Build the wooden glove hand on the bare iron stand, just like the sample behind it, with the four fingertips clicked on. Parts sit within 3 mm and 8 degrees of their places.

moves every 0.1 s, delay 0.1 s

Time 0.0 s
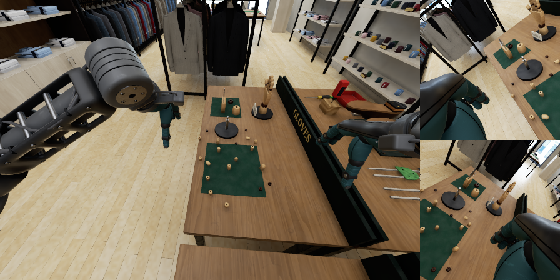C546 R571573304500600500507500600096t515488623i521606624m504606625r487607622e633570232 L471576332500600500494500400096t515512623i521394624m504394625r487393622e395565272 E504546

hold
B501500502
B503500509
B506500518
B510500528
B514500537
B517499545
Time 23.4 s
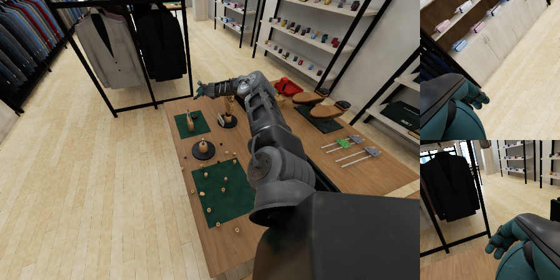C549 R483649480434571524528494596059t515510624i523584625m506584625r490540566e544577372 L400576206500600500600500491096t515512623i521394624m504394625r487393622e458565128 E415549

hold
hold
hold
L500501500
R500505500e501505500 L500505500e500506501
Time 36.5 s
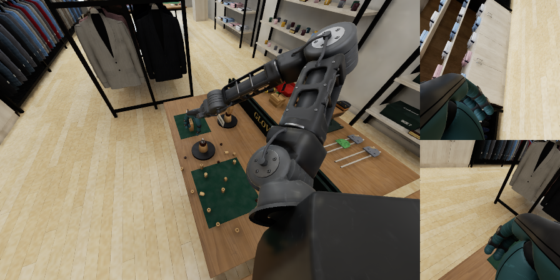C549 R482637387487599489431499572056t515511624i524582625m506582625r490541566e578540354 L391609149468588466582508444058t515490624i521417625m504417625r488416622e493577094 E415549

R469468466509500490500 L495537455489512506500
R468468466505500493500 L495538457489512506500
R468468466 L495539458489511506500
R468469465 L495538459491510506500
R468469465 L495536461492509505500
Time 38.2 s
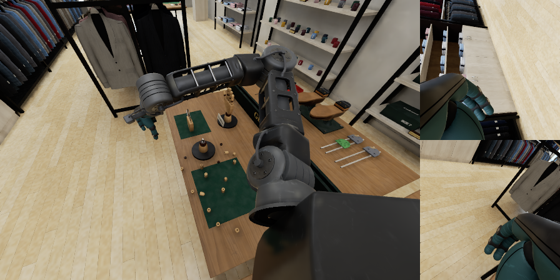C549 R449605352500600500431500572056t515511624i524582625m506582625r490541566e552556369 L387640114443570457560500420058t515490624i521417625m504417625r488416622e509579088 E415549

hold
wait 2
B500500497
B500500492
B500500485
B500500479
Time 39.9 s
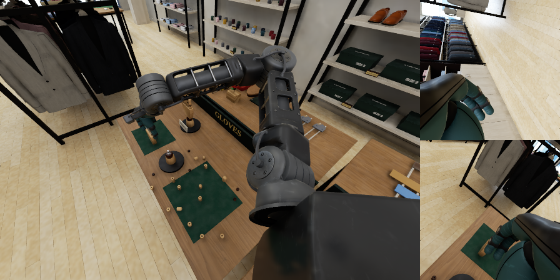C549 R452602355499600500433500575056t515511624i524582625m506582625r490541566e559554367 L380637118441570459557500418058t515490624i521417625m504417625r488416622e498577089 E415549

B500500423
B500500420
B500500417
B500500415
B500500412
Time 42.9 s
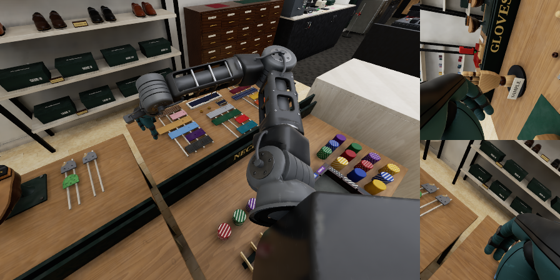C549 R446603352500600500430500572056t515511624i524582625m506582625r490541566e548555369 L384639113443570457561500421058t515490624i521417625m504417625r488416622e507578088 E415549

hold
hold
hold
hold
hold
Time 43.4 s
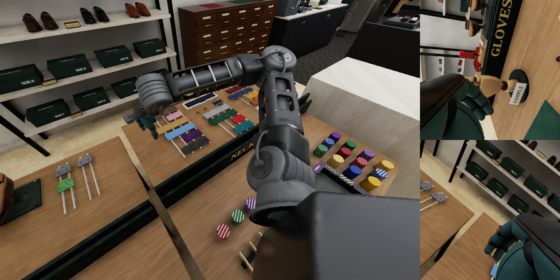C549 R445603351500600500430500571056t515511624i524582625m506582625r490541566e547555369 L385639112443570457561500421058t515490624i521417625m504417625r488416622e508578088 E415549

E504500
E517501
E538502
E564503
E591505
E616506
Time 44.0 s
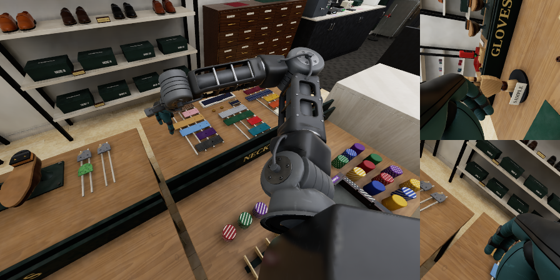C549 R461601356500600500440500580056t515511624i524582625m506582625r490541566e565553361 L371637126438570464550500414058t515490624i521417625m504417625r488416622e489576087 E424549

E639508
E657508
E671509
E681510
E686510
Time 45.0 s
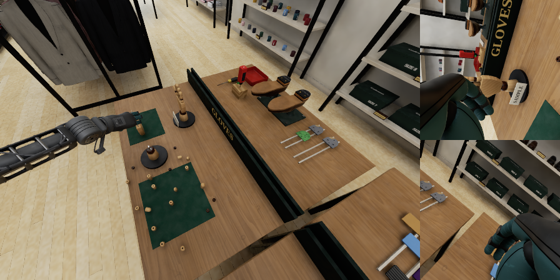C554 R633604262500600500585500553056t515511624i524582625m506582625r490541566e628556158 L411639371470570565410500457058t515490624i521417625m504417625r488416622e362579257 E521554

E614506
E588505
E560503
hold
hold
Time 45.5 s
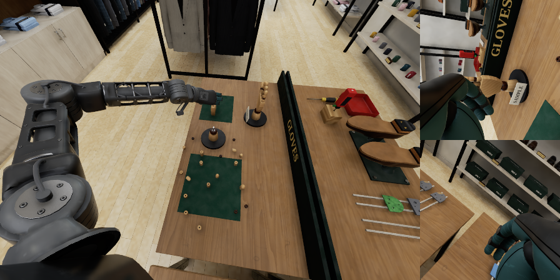C557 R627602182500600500600500498056t515511624i524582625m506582625r490541566e566554097 L502638395510570571401500514058t515490624i521417625m504417625r488416622e398577326 E551556

hold
hold
hold
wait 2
L502504509
L505509518
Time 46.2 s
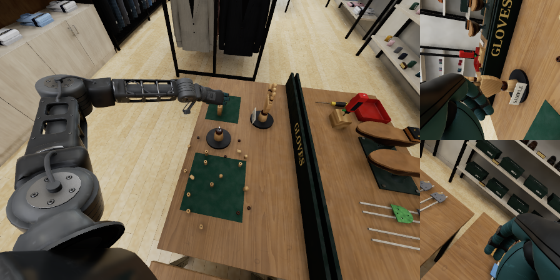C556 R622599179500600500600500493056t515511624i524582625m506582625r490541566e557551098 L509635399514570570402500519058t515490624i521417625m504417625r488416622e401574336 E553556

L507523524
L507536525
L505546524
L505548523500501500500
L505545521
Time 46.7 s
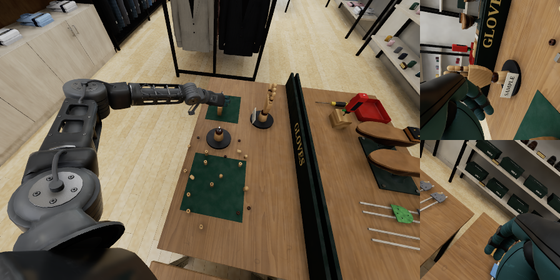C556 R622599179500600500600500493056t515511624i524582625m506582625r490541566e557551098 L512651411514570570402500519058t515490624i521417625m504417625r488416622e411580340 E553556

L504540520
L503532516
L502525513
L501515508
hold
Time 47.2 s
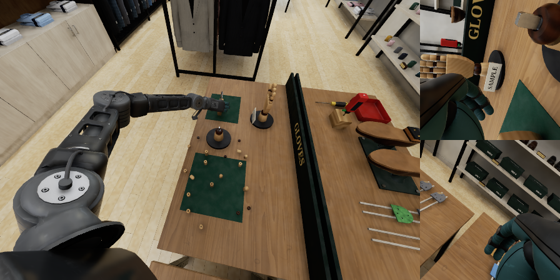C556 R622599179500600500600500493056t515511624i524582625m506582625r490541566e557551098 L514668420514570570402500520058t515490624i521417625m504417625r488416622e423591341 E553556

L500500501
hold
L500500501
L502505507
L504514516500500501500
L505520521
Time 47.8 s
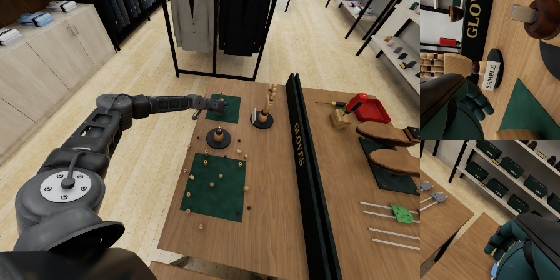C556 R622599179500600500600500493056t515511624i524582625m506582625r490541566e557551098 L514669421514570570402500520058t515490624i521417625m504417625r488416622e425594341 E553556

L505522522t500497500i500502500m500502500r500502500
L503519519t500494500i500505500m500505500r500505500
L502515513i500505500r500505500
L501509508t500495500i500505500m500504500r500505500
Lt500496500i500505500m500504500r500505500
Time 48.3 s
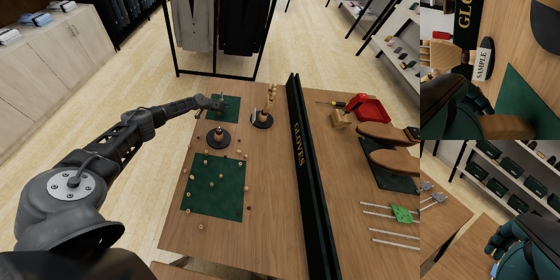C556 R622599179500600500600500493056t515511624i524582625m506582625r490541566e557551098 L516678431514570570402499520049t515485624i521421625m504421625r488420622e440607337 E553556

Lt500496500i500505500m500504500r500505500
L500499500t500497500i500505500m500504500r500505500
Lt500496500i500505500m500504500r500505500
Lt500496500i500505500m500504500r500505500
L500500500t500496500i500505500m500504500r500505500
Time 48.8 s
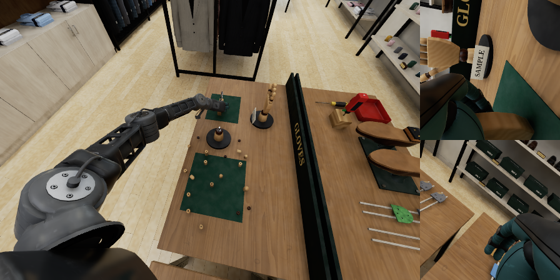C556 R622599179500600500600500493056t515511624i524582625m506582625r490541566e557551098 L517679432514570570402499520037t515480624i521429625m504427625r488428622e442608336 E553556

Lt500496500i500505500m500504500r500505500
Lt500496500i500505500m500504500r500505500
Lt500496500i500501500m500504500r500505500
Lt500496500i500499500m500504500r500505500
Lt500501500m500504501r500503500
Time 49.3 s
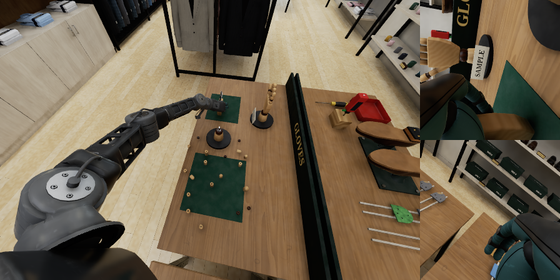C556 R622599179500600500600500493056t515511624i524582625m506582625r490541566e557551098 L517679432514570570402499520025t515474624i521435626m504433625r488435622e442608337 E553556

Lt500501500m500504501r500500499
Lm500505500
Lt500495499i500502499m500501499r500501500
Lt502479494i500511497m500505497r500502500
Lt504465486i499519493m500510495r500504499
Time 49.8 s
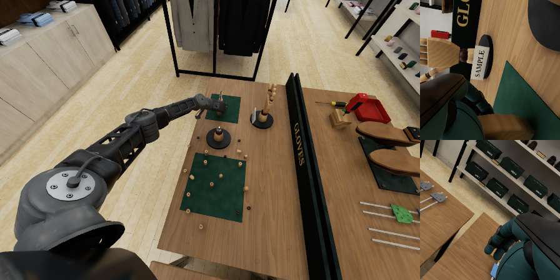C556 R622599179500600500600500493056t515511624i524582625m506582625r490541566e557551098 L517679432514570570402499520025t515475625i521434625m504437626r488436621e442608337 E553556

Lt505460482i499522492m500514494r501507498
L500497500t504462482i499522491
L500489501m501514494
L500481501t504462482
L501474501
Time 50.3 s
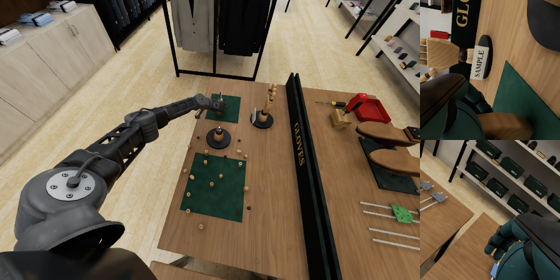C556 R622599179500600500600500493056t515511624i524582625m506582625r490541566e557551098 L516678432514570570402499520020t516471624i520436625m503437625r488438622e442607337 E553556

L501472499i500522491r500506498
L500468493e475474509
L498463486500501500500e469468509
L496461475500503500500e462462507
L496463464500503500500e460463503
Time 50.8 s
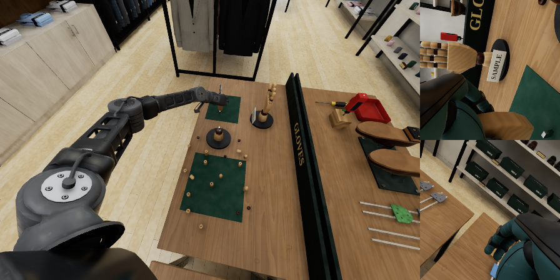C556 R622599179500600500600500493056t515511624i524582625m506582625r490541566e557551098 L516663429514570570402499520020t518471624i522436625m504438625r488439621e430596341 E553556

L496469455499503500500t501462482m501512495r501506498
L496473451499503500500
L496477449500504500500
L496480448500504500500
L496483447500503500500
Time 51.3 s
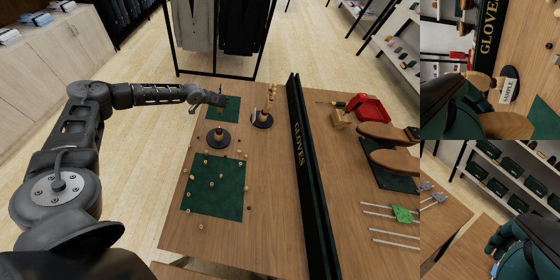C556 R622599179500600501600500493056t515511624i524582625m506582625r490541566e557551098 L514648407518570569403499526020t518471624i523436625m505437625r488439622e411580340 E553556

L496487448500503500500
L497492452t500462482
L497500460499502500500
L498506473
L499510486500501500500
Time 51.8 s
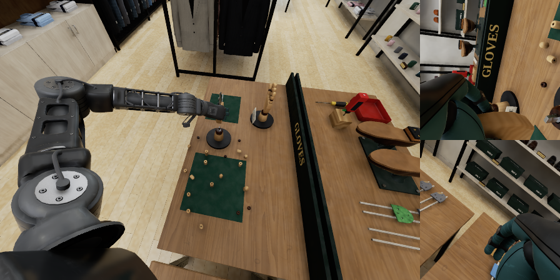C556 R622599179500600500600500493056t515511624i524582625m506582625r490541566e557551098 L512643382521571568405499530020t517471624i523436625m505437625r488439622e400574335 E553556

L500511495
L501508499
L500504501
hold
Lt499462482r500507497
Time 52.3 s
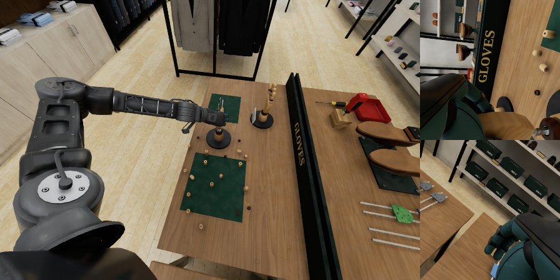C556 R622599179500600500600500493056t515511624i524582625m506582625r490541566e557551098 L512647378522571567405499531020t517471624i523436625m505437625r488439622e400575335 E553556

L500500500
hold
hold
L501504500502502502500
L502508500504505503500
L502511499504505503500
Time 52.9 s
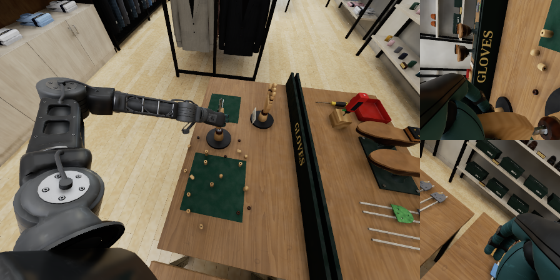C556 R622599179500600500600500493056t515511624i524582625m506582625r490541566e557551098 L512648378522570568406497533020t517471624i523436625m505437625r488439621e400575335 E553556

L501510500503503503500
L500509500
L500508501
L500505500
hold
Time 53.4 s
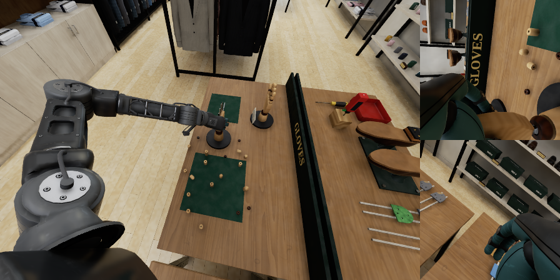C556 R622599179500600500600500493056t515511624i524582625m506582625r490541566e557551098 L512653378522568570407493537020t517471624i523436625m505437625r488439621e402577336 E553556

hold
Lt498462482m500512495r501507497
L500501500
L500505500
L500510500t498470489i498517494m500509497r501506498
L500511500t499489497i499506498m500503499r500502499
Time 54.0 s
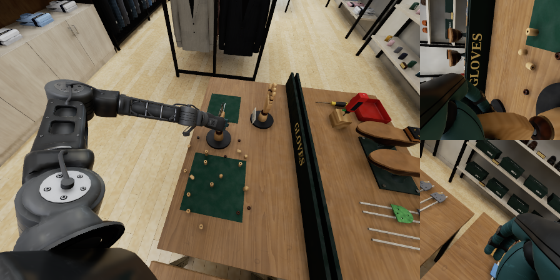C556 R622599179500600500600500493056t515511624i524582625m506582625r490541566e557551098 L512654378522568570407493537020t516471624i523436625m505437625r488438621e402578336 E553556

L500509500t500501500i500499500m500499500r500499500
Lt500503500i501497500m500497500r500497500
L500501500t500504499i501495500m500495499r500495500
Lt500513499i500484500m500485499r500484500
Lt499511500i499487501m500488500r500487500
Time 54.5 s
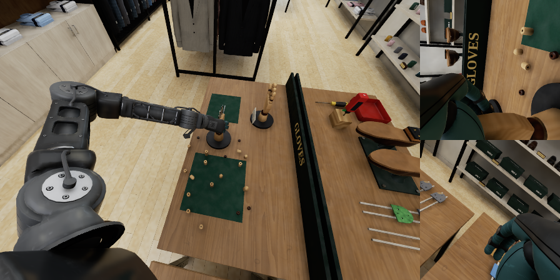C556 R622599179500600500600500493056t515511624i524582625m506582625r490541566e557551098 L512658378522568570407493536027t516475624i523433625m505434625r488435621e403579336 E553556

Lt499507500i499493500r500491500
Lt499501500i499500500
L499499499t500499500
L498494494
L496487487
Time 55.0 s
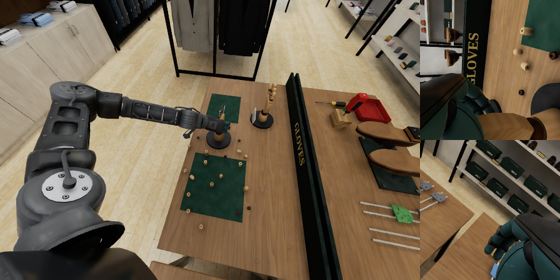C556 R622599179500600500600500493056t515511624i524582625m506582625r490541566e557551098 L512658378522568570407493537048t515485624i522422625m505422625r488422622e403579336 E553556

L493480481
L493476479m499500500
L495477485
L498481493
L499490498
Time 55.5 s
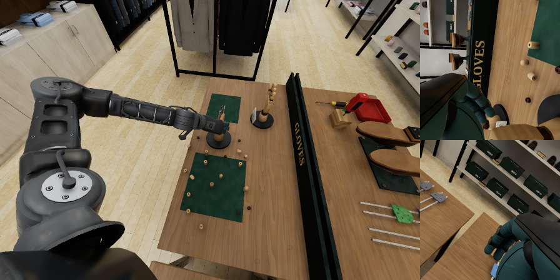C556 R622599179500600500600500493056t515511624i524582625m506582625r490541566e557551098 L510648370522568570407493536047t515484624i521422625m504422625r488422622e397574334 E553556

L500496499
hold
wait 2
Lt500503501i499496501m500504498r500501500
Lt499511502i497487502m501520487r500514494
Lt499520501i495478500m502528472r501533476
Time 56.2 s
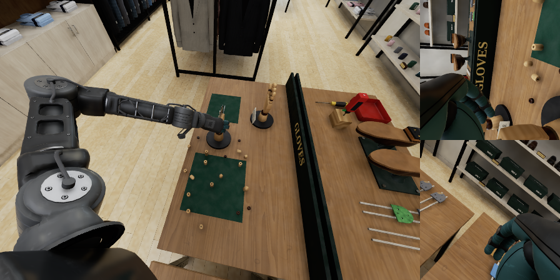C556 R622599179500600500600500493056t515511624i524582625m506582625r490541566e557551098 L509645369522568570407493536048t515485624i521421626m504423625r488422622e396573333 E553556

Lt500523498i495478497m502527458r502535457
Lt501517497m503514465r501521457
Lm501505480
Lm500501492r501499488
Lr501500494
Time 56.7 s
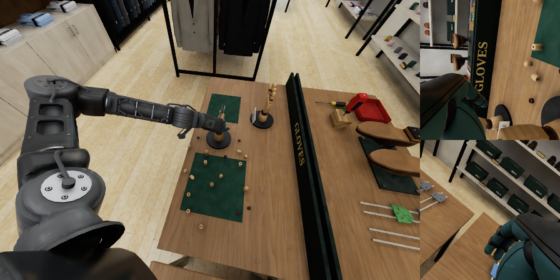C556 R622599179500600500600500493056t515511624i524582625m506582625r490541566e557551098 L509646369522568570407493536070t515512623i515398625m506456578r490460573e396573333 E553556

L501500500t500495501i500506500r500500496
L506503499499497499500t500488501i500512500
L512505497498493498500t500485501i500512500
L518508495497488498500t500487500i500512500
L521508494496484497500t499488500i499513500
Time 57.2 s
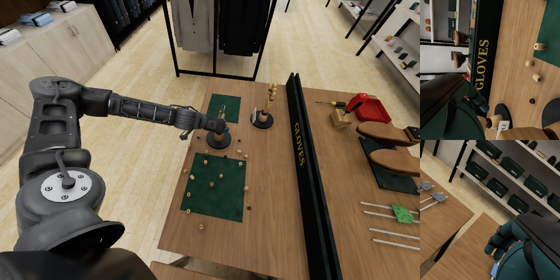C556 R622599179500600500600500493056t515511624i524582625m506582625r490541566e557551098 L512647369520569570406494532053t516501624i515409625m506457575r490460566e399574334 E553556

L522509494496482497500t499487500i499513500
L521509494496481497500t500487500i500512500e529520510
L520509494496481497500t500489500i500505500
L520508495496481496500t500491500i500505500
L518508495496481496500t500498499i500506499m500500499r500500499
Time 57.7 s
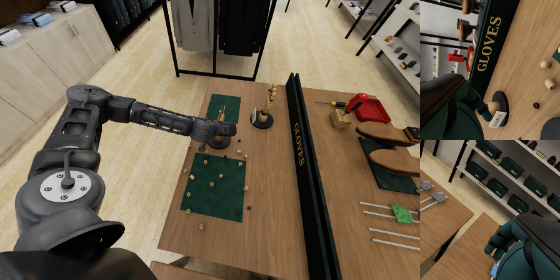C556 R622599179500600500600500493056t515511624i524582625m506582625r490541566e557551098 L522652366502573568400501502026t515482624i515426625m506457575r490460566e412585339 E553556

L518508495496481497500t501486497i502520496m500500497r500500497
L517508496495481497500t501496499i501505499m500500499r500500499
L517509496495482497500t501482496i502514496m500500498r500500498
L516509496496482497500t500505502i499490502m500500502r500500502
L516509496496481497500e532517498
